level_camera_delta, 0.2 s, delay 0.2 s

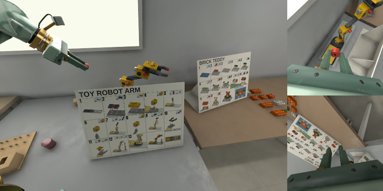R 515 271 130, -20 72 67, -43 55 -72, 22. L -264 185 398, 49 79 36, 47 11 -88, 25. Base. Head 18 42. Camera 486, 0 67 74, 100 0 0

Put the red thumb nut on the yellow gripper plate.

R500500500 L528434501465460490497 B500500500 E501500
